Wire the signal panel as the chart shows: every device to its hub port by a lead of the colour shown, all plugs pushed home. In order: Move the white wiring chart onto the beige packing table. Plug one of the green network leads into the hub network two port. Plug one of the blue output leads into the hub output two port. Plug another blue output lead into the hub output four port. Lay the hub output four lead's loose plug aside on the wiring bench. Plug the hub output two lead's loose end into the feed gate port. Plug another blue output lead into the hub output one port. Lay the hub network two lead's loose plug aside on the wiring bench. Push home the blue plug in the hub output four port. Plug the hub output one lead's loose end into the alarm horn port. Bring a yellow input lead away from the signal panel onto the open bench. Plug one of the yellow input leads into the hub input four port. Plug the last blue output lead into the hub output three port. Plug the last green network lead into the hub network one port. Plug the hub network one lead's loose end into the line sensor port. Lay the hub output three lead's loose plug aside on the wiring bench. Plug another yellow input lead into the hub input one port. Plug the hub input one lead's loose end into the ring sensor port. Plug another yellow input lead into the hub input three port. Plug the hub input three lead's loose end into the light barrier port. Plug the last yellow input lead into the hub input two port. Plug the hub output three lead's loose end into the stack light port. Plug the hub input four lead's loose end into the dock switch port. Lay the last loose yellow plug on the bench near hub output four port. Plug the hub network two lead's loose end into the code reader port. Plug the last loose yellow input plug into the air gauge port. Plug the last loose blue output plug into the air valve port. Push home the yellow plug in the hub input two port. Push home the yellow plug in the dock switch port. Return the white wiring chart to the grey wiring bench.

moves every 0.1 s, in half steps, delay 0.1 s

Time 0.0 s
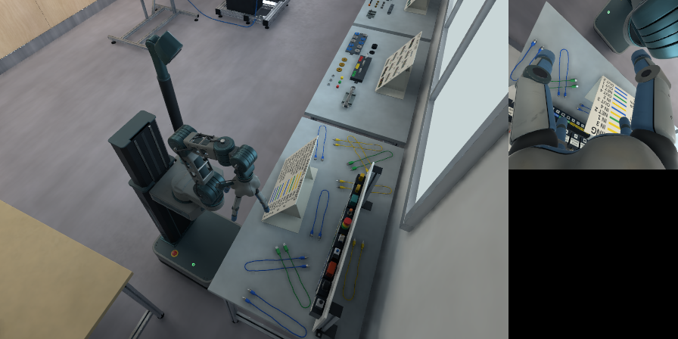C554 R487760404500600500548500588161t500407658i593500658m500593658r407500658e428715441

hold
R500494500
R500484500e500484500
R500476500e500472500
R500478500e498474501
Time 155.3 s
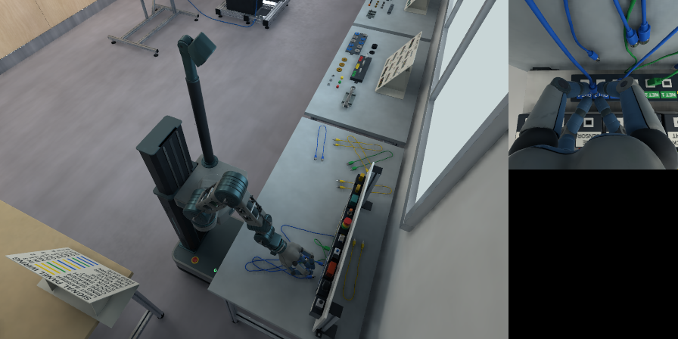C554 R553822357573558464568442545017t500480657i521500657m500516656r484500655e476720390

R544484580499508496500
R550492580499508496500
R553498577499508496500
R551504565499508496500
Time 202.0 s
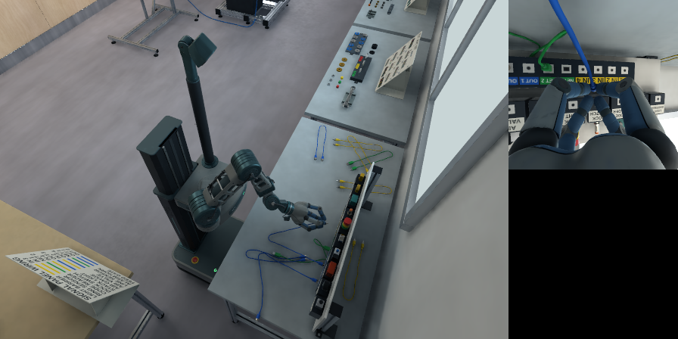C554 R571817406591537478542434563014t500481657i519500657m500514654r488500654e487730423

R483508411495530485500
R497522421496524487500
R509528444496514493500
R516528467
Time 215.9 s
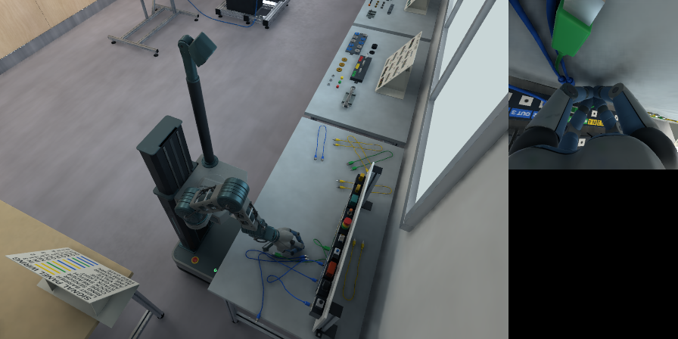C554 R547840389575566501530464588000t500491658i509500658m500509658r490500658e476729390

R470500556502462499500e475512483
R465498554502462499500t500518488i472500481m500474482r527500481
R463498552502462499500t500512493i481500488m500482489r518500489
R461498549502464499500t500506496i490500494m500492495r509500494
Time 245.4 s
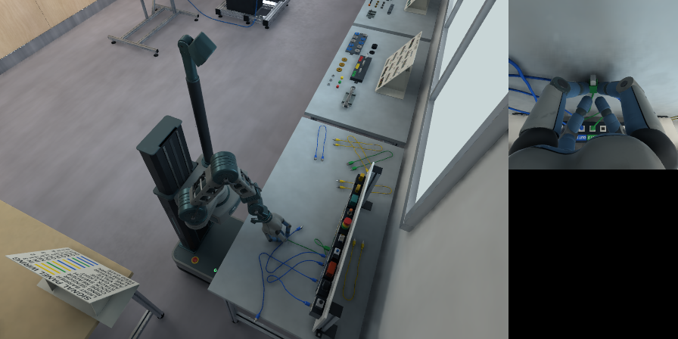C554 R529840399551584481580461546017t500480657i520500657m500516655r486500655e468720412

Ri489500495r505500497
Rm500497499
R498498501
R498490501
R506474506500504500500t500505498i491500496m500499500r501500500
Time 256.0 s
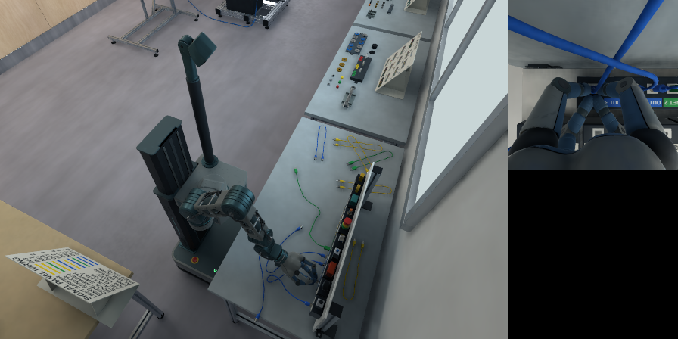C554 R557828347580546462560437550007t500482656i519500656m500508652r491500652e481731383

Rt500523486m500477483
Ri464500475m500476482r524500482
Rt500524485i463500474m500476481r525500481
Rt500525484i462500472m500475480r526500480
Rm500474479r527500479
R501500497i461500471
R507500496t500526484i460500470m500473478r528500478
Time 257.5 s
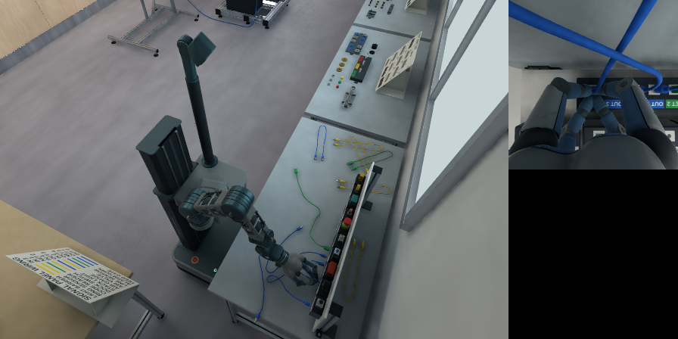C554 R558828346579548462561438549005t500484654i519500656m500508651r491500652e481731382

R516498492t500514492i476500486m500484489r516500489
R507500496t500500501i499500500m500499500r500500501
R504500499t500498500i502500500m500502500r498500500
R500502500t500496500i503500500m500504500r496500500
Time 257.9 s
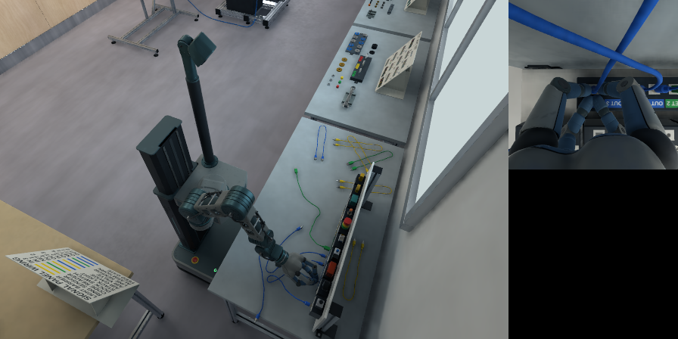C554 R558828346580546462560437550008t500483655i521500657m500510653r489500653e481731382

Ri502500499r498500499
R498502501
R497500503
R493500504
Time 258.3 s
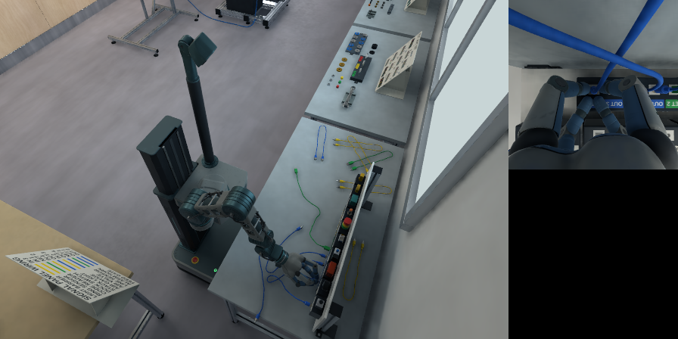C554 R558828346580546462560437550015t500479655i524500657m500513652r486500652e481731382

R489498506
R485496507
R478494509t500499501m500505502r495500502
R473488513t500497502i501500501m500509504r492500504
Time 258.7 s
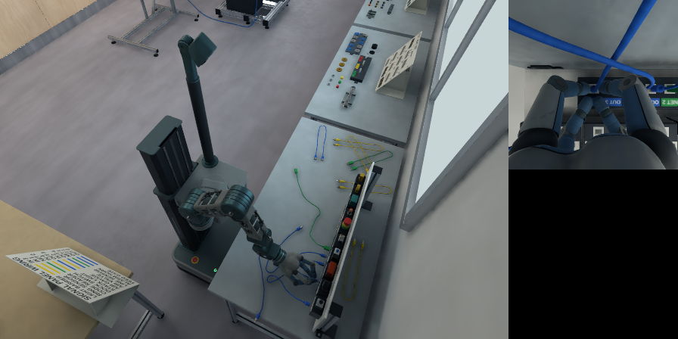C554 R555828347580546462560437550015t500479655i524500656m500513652r486500652e480730383

R466472518t500496502i502500501m500510504r491500504
R460454526m500508503r492500503
R456436540501494502500t500498501m500506502e423446536
R456426551501488504500r496500501e392442542
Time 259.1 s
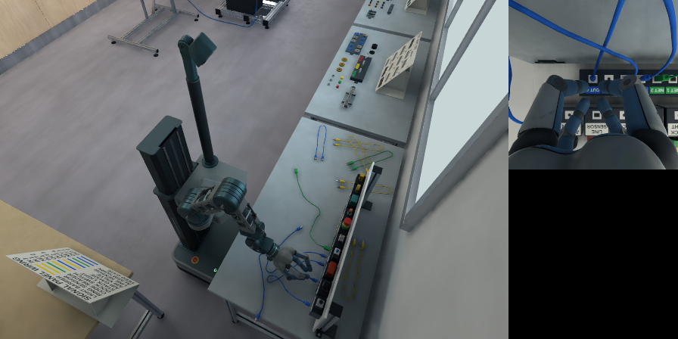C554 R547820352580546462559437550029t500475657i525500657m500523656r477500656e474724387

R462426563503480508500e377452543
R475434571503470509500
R487446576504462511500
R495460575504460511500
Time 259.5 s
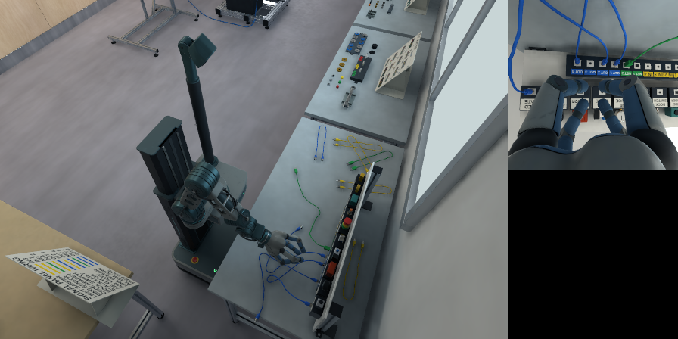C554 R540806366583551476554440559032t500474658i526500657m500525657r474500657e451714396

R503476573502460512500
R509488571502460512500
R512502568502462512500
R513512565500462513500
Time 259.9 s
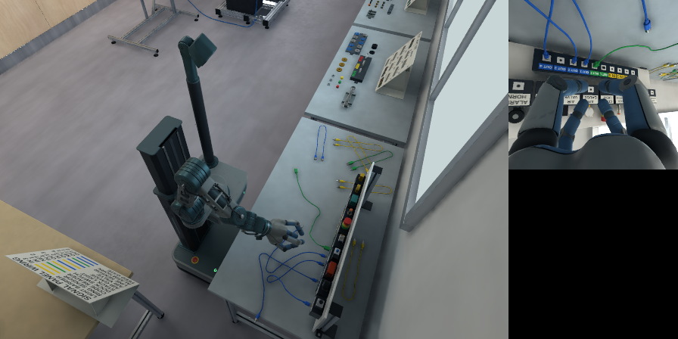C554 R541802382581558500541443571032t500475658i526500657m500525657r474500657e442711398

R516522566500462513500
R517530564500462513500
R518540561497462511500
R518550559496462512500
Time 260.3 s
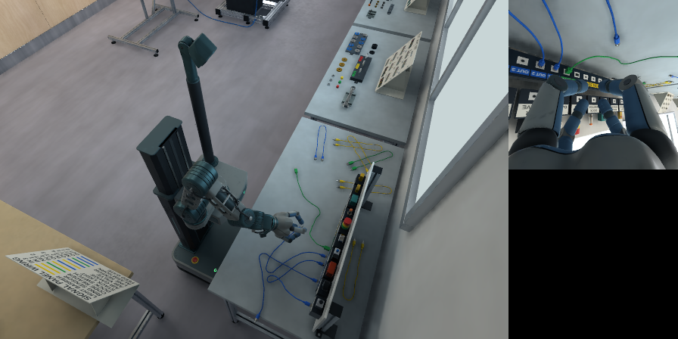C554 R544807397572566521525447581032t500475658i526500657m500525657r474500657e449712396

R516562556496462512500
R517572551495466510500e571540480
R513576540496474508500e566544484
R505570528497482505500e561536486
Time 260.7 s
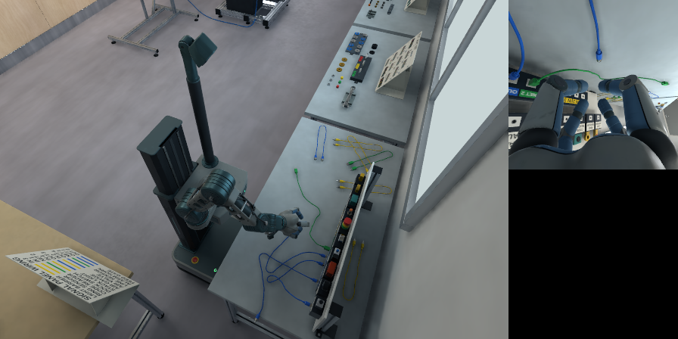C554 R547821408559572536507451587032t500475658i526500657m500525657r474500657e464718391

R504546511
hold
hold
hold
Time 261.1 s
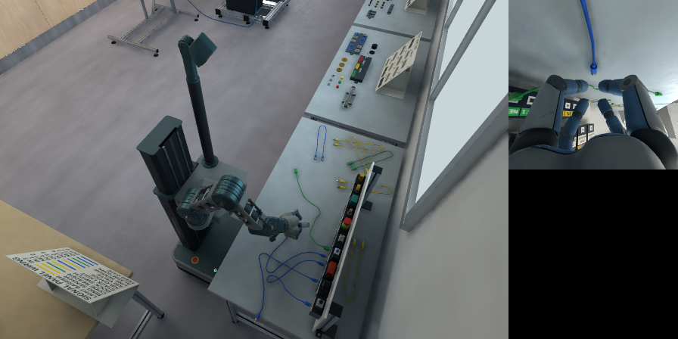C554 R547829411556573539503452588032t500475658i526500657m500525657r474500657e472724389

R503516503506500492500
R504530505513498481500
R503534503516500478500
R503532501514500479500
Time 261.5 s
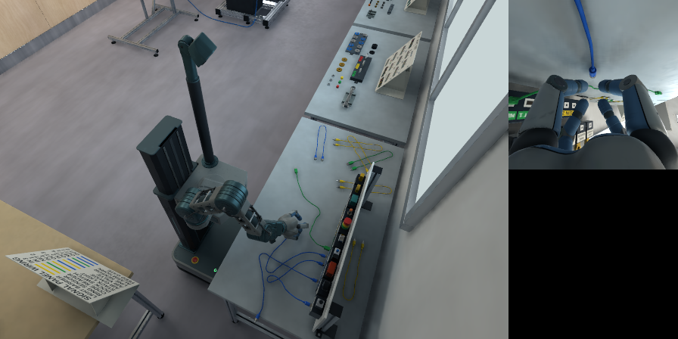C554 R548833412561566543498447585032t500475658i526500657m500525657r474500657e475728386

R501530502508500487500
R500524500
R500516500
R499510498t500505500i495500500m500496500r504500500
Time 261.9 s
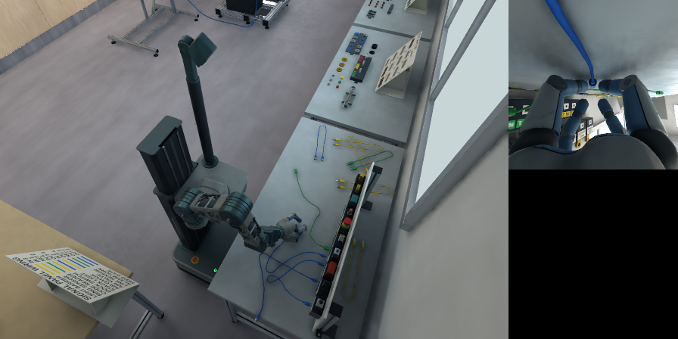C554 R549839412566559546494443582032t500475658i526500657m500525657r474500657e479738380

R499508498
R499506498t500505500m500496500
R497506499t500505500i496500500m500496500r504500500
R497506499t500499500i501500500m500496500r504500500
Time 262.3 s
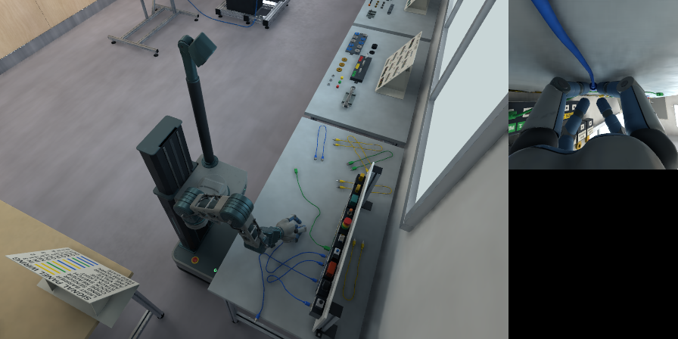C554 R548840412566559546494443582023t500480658i521500657m500522657r478500657e480739380

R497506499m500496500r504500500
Rt500503499i498500499m500499499r501500499
Rt500506498i494500498m500495497r504500497
Rt500507498i492500497m500495497r505500497
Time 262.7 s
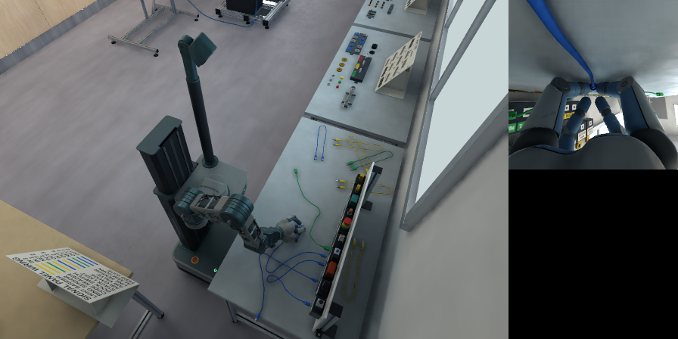C554 R548840412567559546493443582019t500481657i520500657m500518657r482500657e480739379

hold
hold
R500496500
R501490502
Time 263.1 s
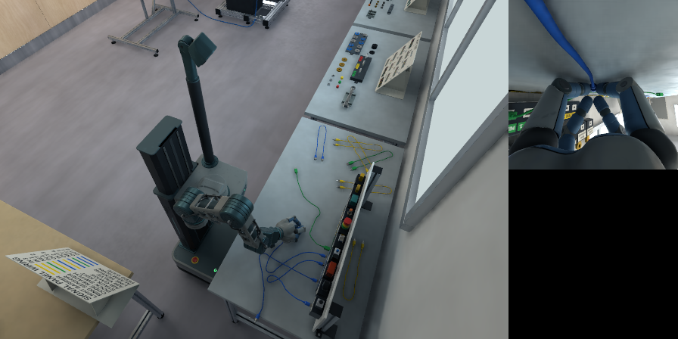C554 R548840412566559546494443582013t500482657i519500657m500514654r486500654e480739379

R506486517t500505498i494500498m500501501r499500501
R513484534500498500500t500503499i496500499m500503502r497500502
R522482554500496500500m500503501
R532478570500496500500i495500498r498500501
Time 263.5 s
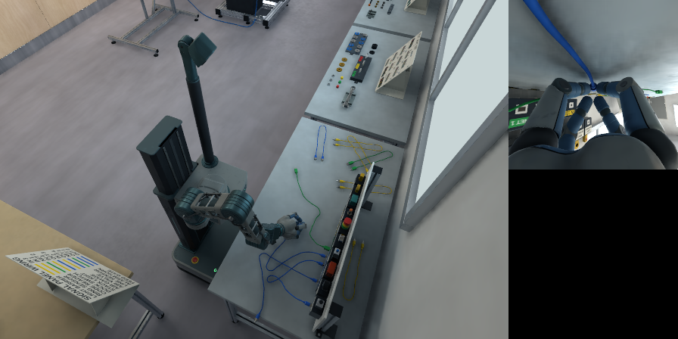C554 R550837417566559547493443582015t500481658i520500657m500515655r485500655e480737382

R538476582501502497500
R544476587501510497500e523474577
R549472577503518495500
R554466556502524493500
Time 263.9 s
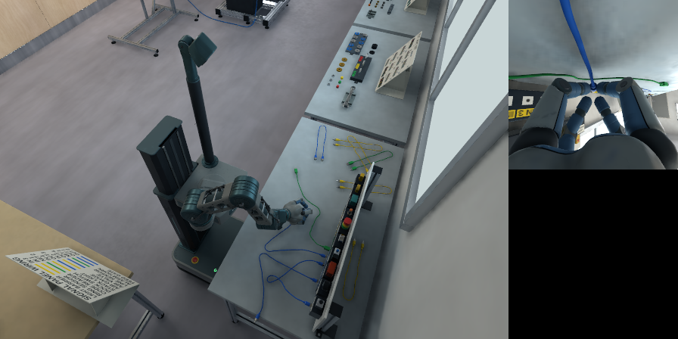C554 R559832434568558545495442581016t500481658i520500657m500516655r483500656e486732395

R552466518503530491500t500504498i494500497m500499500r501500499
R547468482504534488500i493500497m500498500
R537468454504536488500t500505498i492500497m500498499r502500499
R532470439504536488500m500497499r502500499
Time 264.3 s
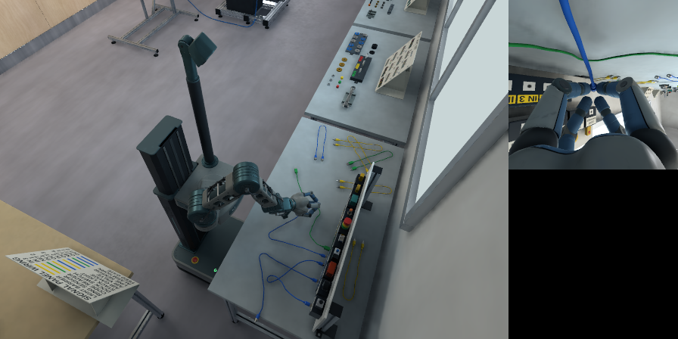C554 R570825435580551531508439579015t500481658i520500657m500515655r484500655e488728406

R523474431503536489500t500505498
R513478426501538489500e473500521
R503480425499538490500e471506527
R496482423499538490500
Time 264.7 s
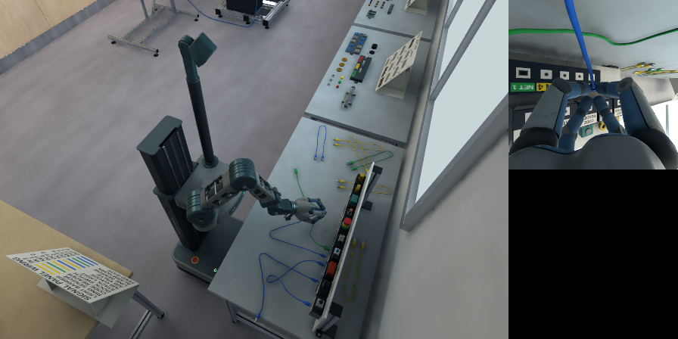C554 R574819421589544510523437574013t500481658i520500657m500513654r486500654e484726410

R491486423499538490500
R487492422499538490500
R482496420498538488500
R480504416496538489500
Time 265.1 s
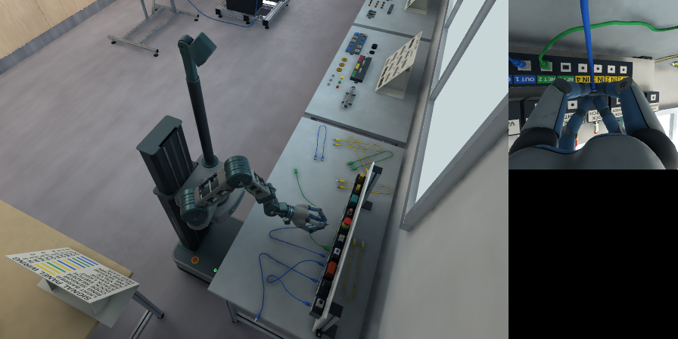C554 R572816405592537486537434566013t500482658i520500657m500513654r486500654e480729415

R484514419496536489500e512550523
R489520430496534489500e527556525
R499526446495526491500e538554519
R504528461496516495500i492501496e537546509
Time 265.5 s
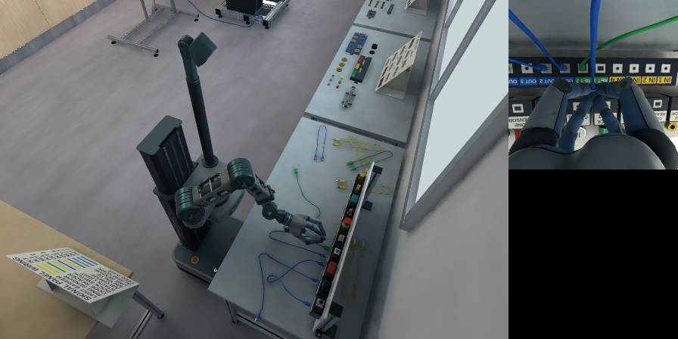C554 R570819389589529464546432558013t500482658i520500657m500513654r486500654e482738419

R503520478e522528503
R499508490499504498500t500504498i493501496m500502500r499500500
Rt500503499i495501498m500503501r497500501
Ri495501498m500503501
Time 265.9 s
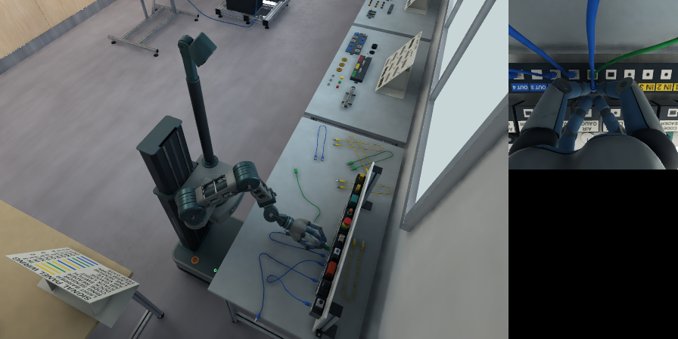C554 R570822385587527459547432556013t500481658i520500657m500514654r485500654e487744420

Ri495501498
Ri495501498
R504504499500502500500
R507510496501506497500
R507512496501508496500t500502499i497501499e515526512
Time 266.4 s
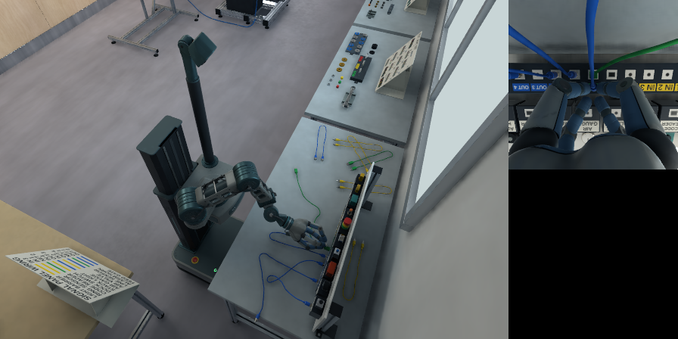C554 R570822385587527459548432556016t500481658i520500657m500516655r483500655e487745421

R503508497t500499500i499500500e516518510
R504504499t500498500i502500500m500502500r498500500e514506504
R502502499t500498500m500501500r499500500e509502501
R501504497r501500500e506504500
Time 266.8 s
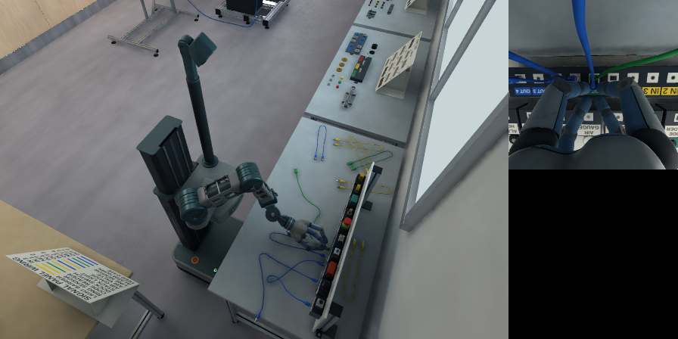C554 R571824384586525456548431554017t500480658i521500658m500516655r483500655e490748422

R502506499r501500500e509504501
R502504499i501500500
hold
hold
